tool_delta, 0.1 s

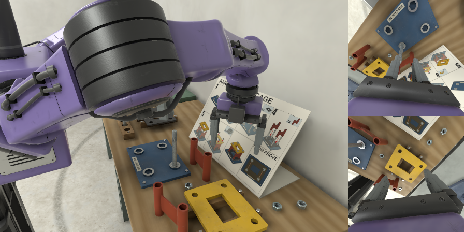R 149 307 483, 0 100 0, 92 0 -39, 94. L -28 329 705, 12 99 -5, 45 -1 89, 34. Base. Camera 538, 0 43 90, 100 1 0

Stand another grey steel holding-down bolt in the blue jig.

R501499500500500500500 L574534495500504520500 B500500500
